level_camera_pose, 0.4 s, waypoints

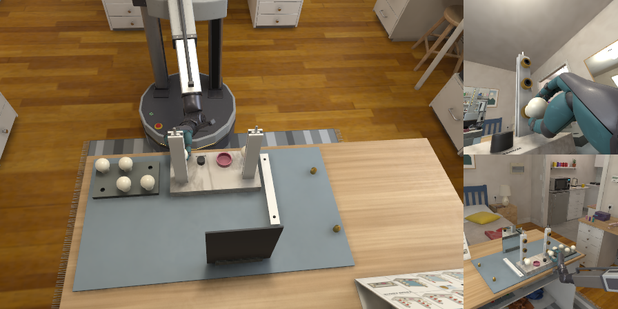R -127 881 594, 9 8 -99, -56 -82 -12, 37, tips 15 17 122, 24 69 123, 6 69 122, -8 28 65, -17 31 57. Base. Camera 973, 4 83 56, 100 -5 0
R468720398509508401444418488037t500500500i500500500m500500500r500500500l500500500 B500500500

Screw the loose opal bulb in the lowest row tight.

R468721398515506401402488484022t503524494i498489498m499491497r500501498
